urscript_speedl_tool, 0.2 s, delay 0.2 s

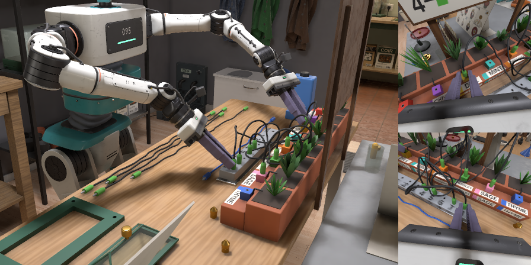R 97 498 992, 73 67 -13, -17 0 -99, 12. L 358 461 1246, 48 67 -56, -76 1 -65, 21. Base. Camera 1412, 1 38 92, 100 -2 0

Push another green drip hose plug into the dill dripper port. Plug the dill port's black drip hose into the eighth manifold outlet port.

speedl(in_tool([0.000, 0.000, 0.000, 0.00, 0.00, 0.00]), a=5) # right
rq_move(201) # right
speedl(in_tool([0.000, 0.000, 0.000, 0.00, 0.00, 0.00]), a=5) # left
rq_move(214) # left
set_base([0.000, 0.000, 0.00])
